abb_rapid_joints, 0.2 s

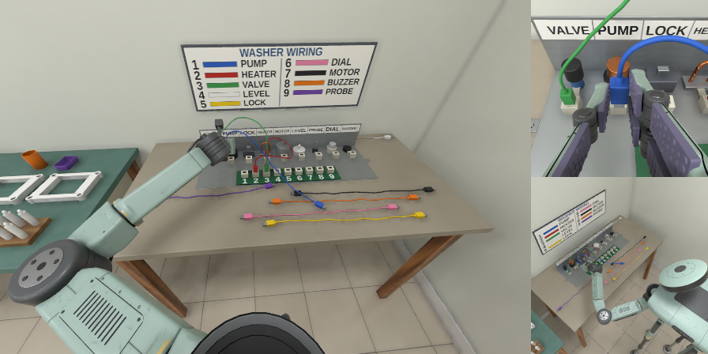R joints -66 85 83 111 137 57 -54, 896 85 138, 86 -2 -50, -2 -100 1, 17. Torso joints 601. Base. Head -5 42. Camera 239 -7 554, 74 -6 -67, -9 -100 0
MoveAbsJ [-65.9,85.0,82.6,110.6,137.0,56.5,-54.2], vmax, fine, tool0;
g_MoveTo 16.9;
Set_torso [600.5];
Set_base [0.0,0.0,0.0];
Set_head [-5.0,41.9];

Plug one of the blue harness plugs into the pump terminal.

MoveAbsJ [-61.4,82.5,85.2,103.7,142.8,53.0,-55.4], vmax, fine, tool0;
g_MoveTo 0.2;
Set_torso [598.6];
Set_head [-5.1,41.9];
